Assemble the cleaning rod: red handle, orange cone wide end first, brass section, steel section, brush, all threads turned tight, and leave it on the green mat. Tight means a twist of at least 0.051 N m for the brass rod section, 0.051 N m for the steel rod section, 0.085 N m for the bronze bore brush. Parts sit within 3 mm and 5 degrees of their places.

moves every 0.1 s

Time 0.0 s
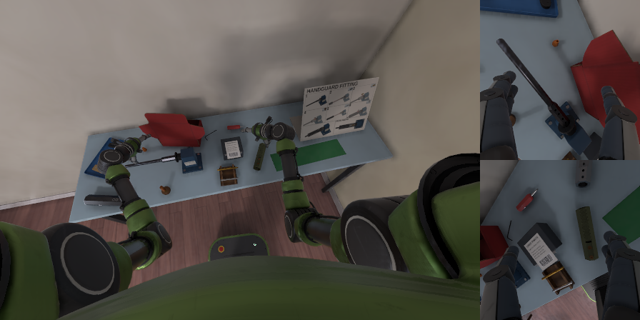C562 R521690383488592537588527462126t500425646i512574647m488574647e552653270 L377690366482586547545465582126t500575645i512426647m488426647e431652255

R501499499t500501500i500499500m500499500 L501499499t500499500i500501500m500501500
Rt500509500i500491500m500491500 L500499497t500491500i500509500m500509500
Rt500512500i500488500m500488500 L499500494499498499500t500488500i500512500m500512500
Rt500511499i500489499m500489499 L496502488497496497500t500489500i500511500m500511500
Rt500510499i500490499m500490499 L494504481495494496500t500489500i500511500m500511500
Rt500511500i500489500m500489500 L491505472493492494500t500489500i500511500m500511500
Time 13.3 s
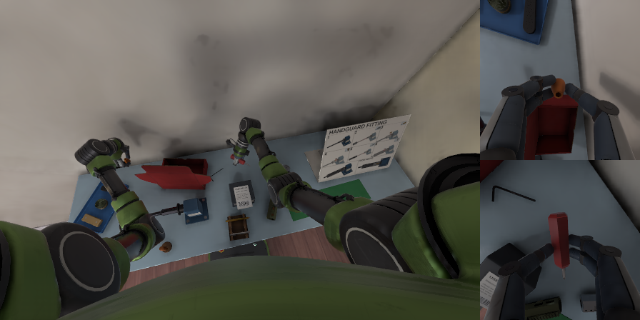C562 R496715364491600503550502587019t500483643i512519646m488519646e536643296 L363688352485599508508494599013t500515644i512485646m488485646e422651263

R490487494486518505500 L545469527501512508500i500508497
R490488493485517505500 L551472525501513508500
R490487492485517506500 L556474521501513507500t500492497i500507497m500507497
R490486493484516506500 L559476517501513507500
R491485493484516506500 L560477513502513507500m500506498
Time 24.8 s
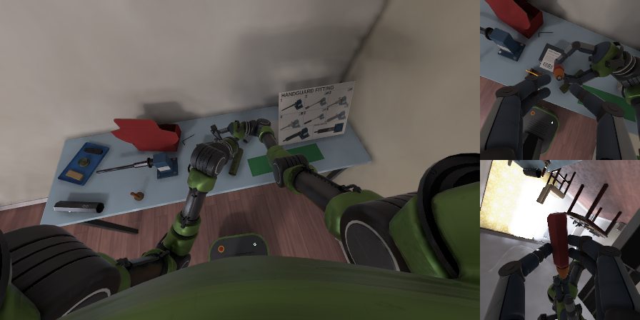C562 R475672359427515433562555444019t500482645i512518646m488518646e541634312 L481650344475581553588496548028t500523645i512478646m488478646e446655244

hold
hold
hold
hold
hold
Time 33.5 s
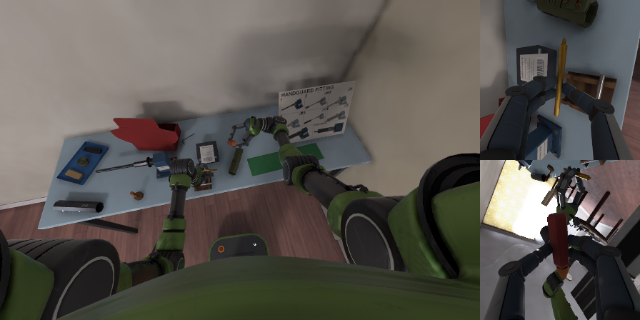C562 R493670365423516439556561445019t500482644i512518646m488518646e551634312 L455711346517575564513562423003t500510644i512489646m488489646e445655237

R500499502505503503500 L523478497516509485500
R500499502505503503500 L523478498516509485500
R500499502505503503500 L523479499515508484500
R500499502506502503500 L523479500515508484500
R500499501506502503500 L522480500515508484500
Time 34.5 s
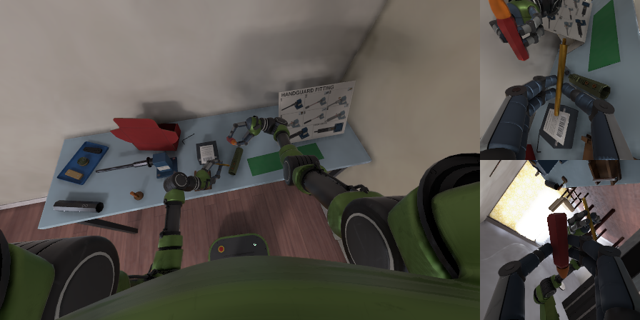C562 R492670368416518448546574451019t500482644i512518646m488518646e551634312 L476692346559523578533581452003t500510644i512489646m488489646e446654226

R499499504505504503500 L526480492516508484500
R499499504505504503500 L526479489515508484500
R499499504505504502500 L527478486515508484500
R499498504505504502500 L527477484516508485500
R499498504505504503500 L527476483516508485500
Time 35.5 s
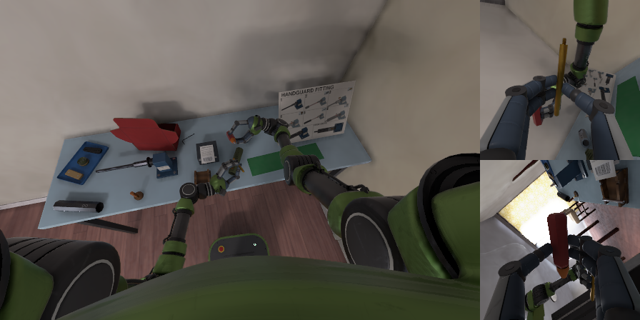C562 R492670373410518460534585460019t500482644i512518646m488518646e551634312 L498670335569458558563575480003t500509644i512489646m488489646e444654224

R501498497506503504500 L512472491516502483500
R502498496506502504500 L508473495515500483500t500486494
R502498496506502504500 L504477499514498484500
R502498496505501504500 L501482504512497486500
R502499496504501503500 L499488509509498489500
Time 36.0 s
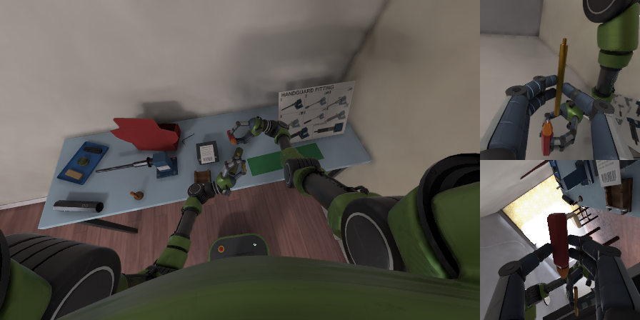C562 R492670372408516464529590466019t500482644i512518646m488518646e552635310 L501660333557433547578562494003t500510644i512489646m488489646e443654229

R501498497503500502500 L497493513506498492500t500486494i500513495
R501499497502500501500 L496498514i500512495
L496501512502499498500t500487494m500513494
L496502509
L497502505
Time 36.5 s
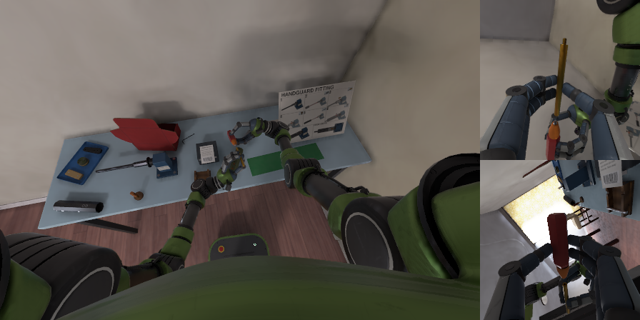C562 R493670372407515465526591469019t500482644i512518646m488518646e552636309 L500658339550424543583555501004t500510644i512489646m488490646e444655237

hold
hold
L500499499
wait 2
L500499500
L500499501499499500500
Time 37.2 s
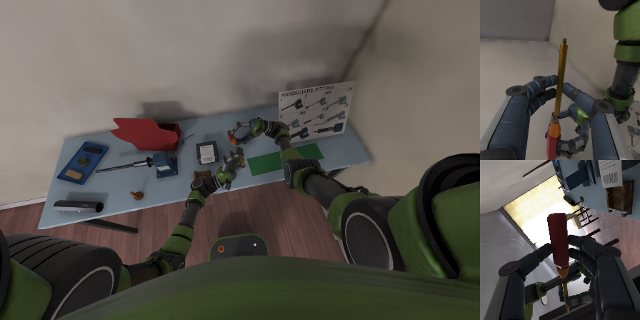C562 R493670372407515465526591469019t500482644i512518646m488518646e552636310 L499658340550425543583555501004t500510644i512489646m488490646e444655238

L500500503
L500500505498498500500
L499501506
L499501505
L498501504
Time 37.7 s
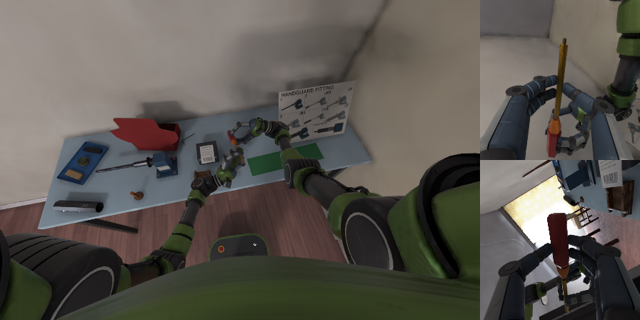C562 R493670372407515465526591469019t500482644i512518646m488518646e552636310 L499659342549425545583555501004t500510644i512489646m488490646e444655239

L498501503
L499501502
L499500501
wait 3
L500500500
hold
hold
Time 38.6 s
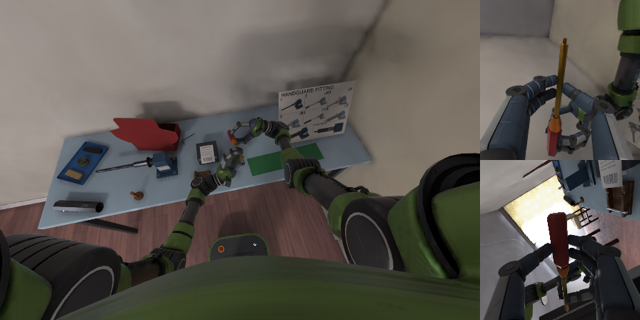C562 R493670372407515465526591469019t500482644i512518646m488518646e552635310 L499659343549425545583555501004t500510644i512489646m488490646e445655240

Lt500488495
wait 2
L499499499499500502500
L499499499498501504500
L499499499497503508500
L499498499497505511500i500511495m500512495
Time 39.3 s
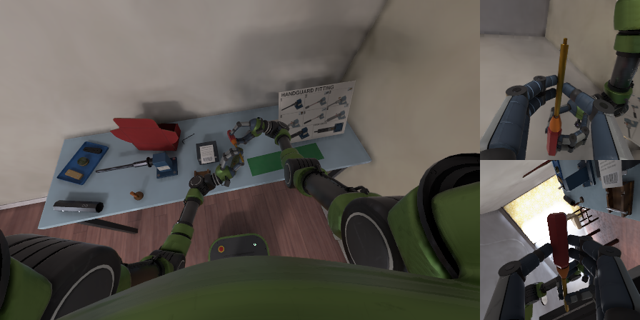C562 R493670372407515465526591469019t500482644i512518646m488518646e552635310 L499659343552428546581559499004t500510645i512490646m488490646e444655239

L498498500496506514500
L498498500495507517500
L498498500494508519500
L498497500494508519500
L498497500494508519500
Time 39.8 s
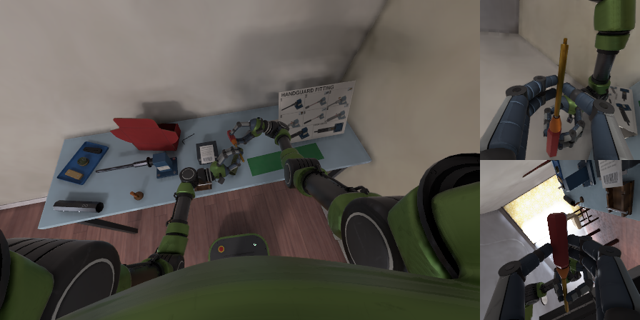C562 R493670372407515465526591469019t500482644i512518646m488518646e552635310 L499659343574449543562577485004t500510645i512490646m488490646e444655237

L498497500494508519500
L498498500494508520500
L498498500494508520500
L498497500494508519500
L498497501494508519500
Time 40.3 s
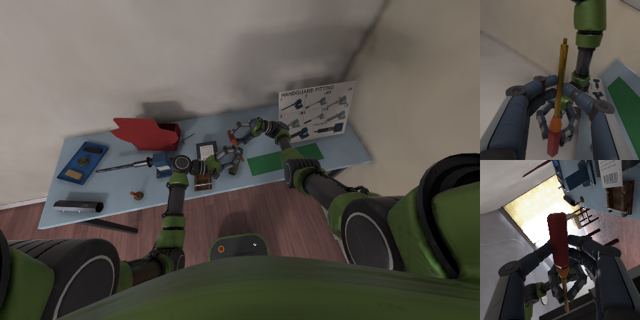C562 R493670372407515465526591469019t500482644i512518646m488518646e552635310 L498659343590476537535589472004t500510645i512490646m488490646e445655240

L498498501494507518500
L499498501495506516500t500491496i500508496m500509496
L499498500496505512500t500497499i500503499m500503499
L499498500498504508500t500501500i500499500m500499500
L499499499499502505500t500502500i500498500m500498500
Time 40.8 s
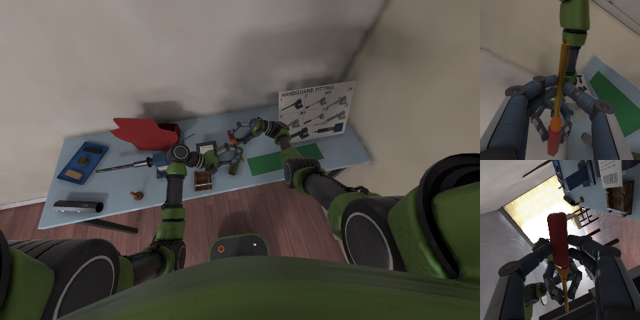C562 R493670372407515465526591469019t500482644i512518646m488518646e552636310 L498659343595496530515592464007t500512645i512488646m488488646e444654246

Lt500503500i500497500m500497500
Lt500503500i500496500m500496500
Lt500508500i500493500m500493500
hold
hold
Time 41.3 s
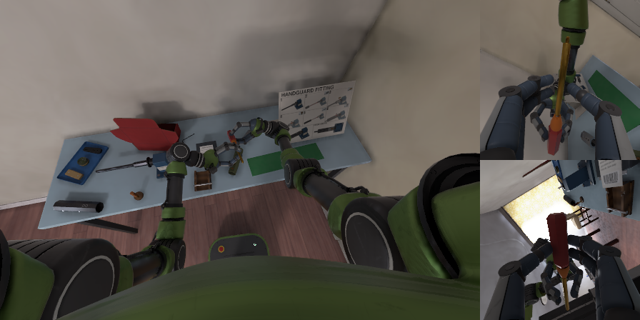C562 R493670372407515465526591469019t500482644i512518646m488518646e552636309 L498659344595497530514592464022t500520645i512482646m488481646e444654247

Li500497501m500498501
L499499499
L496499498m500499500
L491500496
L484500493
L478502491499500500500
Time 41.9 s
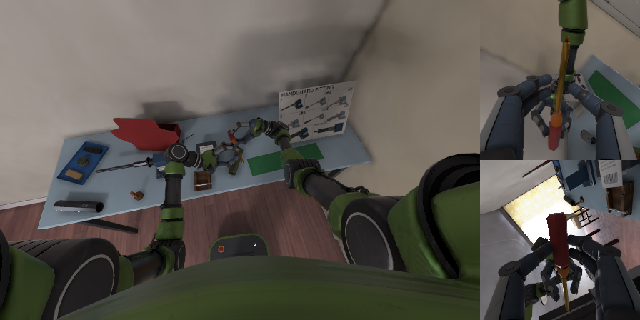C562 R493670372407515465526591469019t500482644i512518646m488518646e552636309 L495659343595497530514592464025t500521645i512480647m488480646e444654246

L472504490498498502500
L469508491497496504500
L469512492495494506500
L472517493493491508500
L475522495491488510500
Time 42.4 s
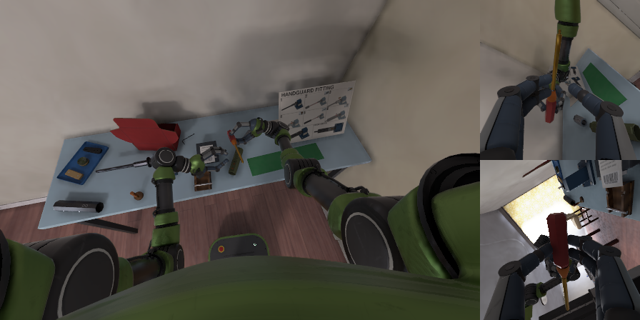C562 R493670372407515465526591469019t500482644i512518646m488518646e552636309 L483663340593505536511591459025t500521645i512480647m488480646e444655242

L478526495489487512500
L480527496489486513500
L483528497488486514500
L484529497488485514500
L486529497488485514500
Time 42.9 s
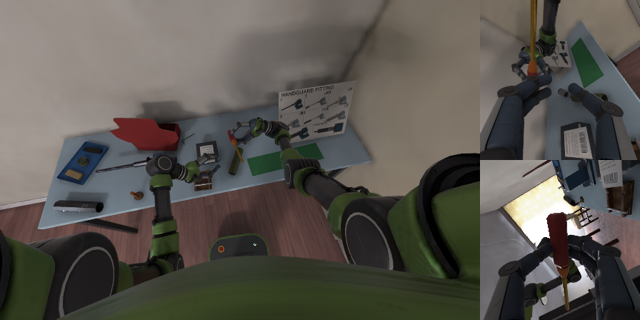C562 R493670372407515465526591469019t500482644i512518646m488518646e552636310 L474676339581529551504584446025t500521645i512480647m488480646e445655236

L487529497489485514500
L488529497489485514500
L488529496489485514500
L487528495489485514500
L486528495489485514500
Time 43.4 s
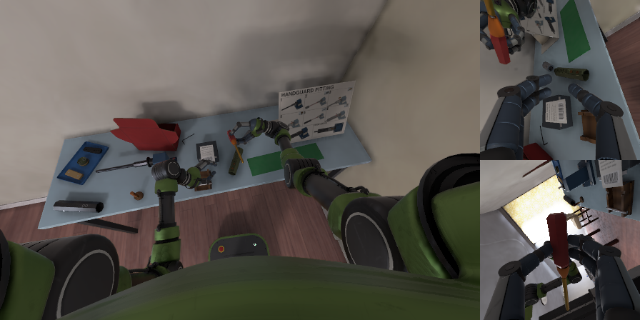C562 R493670372407515465526591469019t500482644i512518646m488518646e552636310 L468689338559554560501574433025t500521645i512480647m488480646e446654231

L485528494489485514500
L484528494489485514500
L484527494490485514500
L484527493490485514500
L485527493489485514500
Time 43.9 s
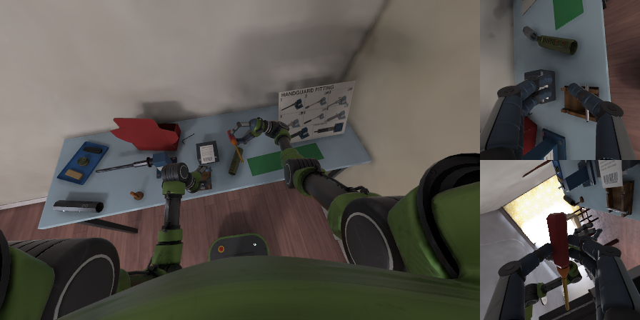C562 R493670372407515465526591469019t500482644i512518646m488518646e552636310 L461701336535571561503564423025t500521645i512480647m488480646e445654230

L485527492489485514500
L486526493490485514500
L487526492490485514500
L489523493491487512500
L491519494493489510500
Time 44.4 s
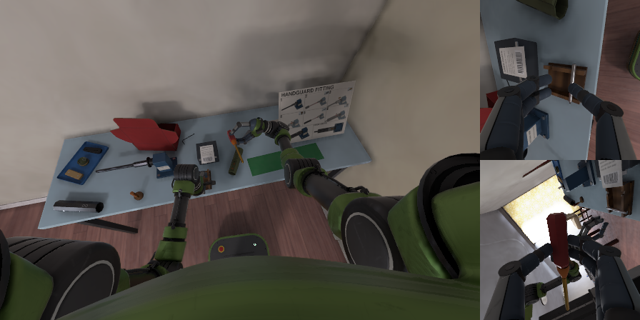C562 R493670372407515465526591469019t500482644i512518646m488518646e552636310 L454714333504585552510551415025t500521645i512480647m488480646e444655233

L494513495495492508500
L496508496497495505500
L498504497498497503500
hold
hold
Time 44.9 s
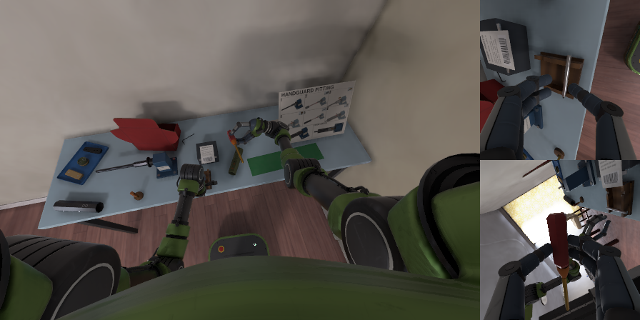C562 R493670372407515465526591469019t500482644i512518646m488518646e552636310 L452718332493588547513548413025t500521645i512480647m488480646e444655235

hold
L500500499
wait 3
L499503500
L499507500
L498513502
